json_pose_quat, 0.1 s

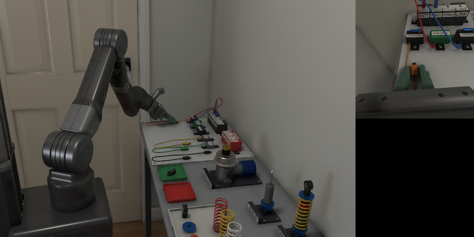R 553 459 845, 79 -1 -61, -1 -100 1, 21. Base. Camera 67 -1015 1503, 30 87 -39, 95 -32 2
{"arm": {"position": [0.553, 0.459, 0.845], "rotation": [0.005, 0.898, -0.004, 0.440], "gripper": 0.021}, "base": [0.000, 0.000, 0.000]}

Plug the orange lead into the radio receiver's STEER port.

{"arm": {"position": [0.554, 0.459, 0.843]}}
